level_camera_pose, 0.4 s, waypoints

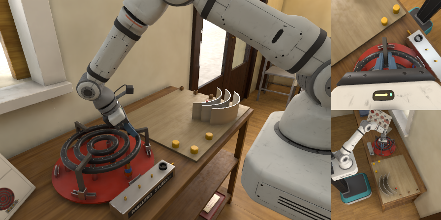R -117 414 632, 48 86 19, 36 1 -93, 12. Base. Camera 535, 0 46 89, 100 0 0
R471603408548586519536501407012 B500500500

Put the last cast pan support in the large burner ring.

R471603408547586519536501407027
